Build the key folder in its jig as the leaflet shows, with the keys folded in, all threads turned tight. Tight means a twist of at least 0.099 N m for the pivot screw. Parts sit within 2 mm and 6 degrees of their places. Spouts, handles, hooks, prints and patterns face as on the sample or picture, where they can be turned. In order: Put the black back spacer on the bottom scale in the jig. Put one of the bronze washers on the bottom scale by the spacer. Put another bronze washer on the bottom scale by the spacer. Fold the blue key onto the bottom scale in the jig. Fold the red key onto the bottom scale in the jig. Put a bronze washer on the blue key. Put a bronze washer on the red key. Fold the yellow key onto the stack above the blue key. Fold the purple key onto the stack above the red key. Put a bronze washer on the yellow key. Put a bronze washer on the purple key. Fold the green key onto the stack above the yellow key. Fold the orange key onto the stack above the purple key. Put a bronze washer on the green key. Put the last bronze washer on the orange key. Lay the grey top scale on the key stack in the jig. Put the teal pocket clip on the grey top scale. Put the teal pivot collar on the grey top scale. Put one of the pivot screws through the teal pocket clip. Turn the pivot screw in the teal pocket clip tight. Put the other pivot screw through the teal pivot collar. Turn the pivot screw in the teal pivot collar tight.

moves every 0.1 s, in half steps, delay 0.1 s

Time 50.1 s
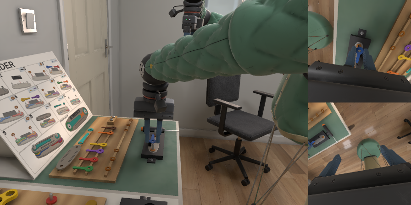C519 R540519482500600500533500594110e574483602 L508580401500600500400500508021e565488295

hold
L503496501500500500500
hold
L503498501500502500500
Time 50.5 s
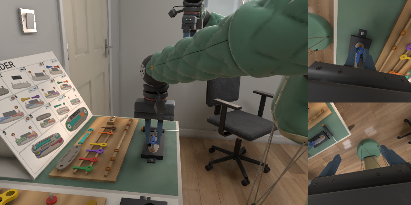C519 R540520482500600500533500594110e574483602 L508580402500600500400500508021e565488295

hold
L503500501
L503502501
L503504501
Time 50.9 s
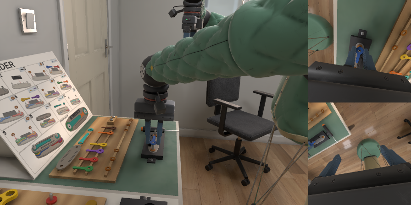C519 R540520482500600500533500594110e574483602 L508581402500600500400500509021e565488295

L503506501
L503506501
L503506501
L503506501
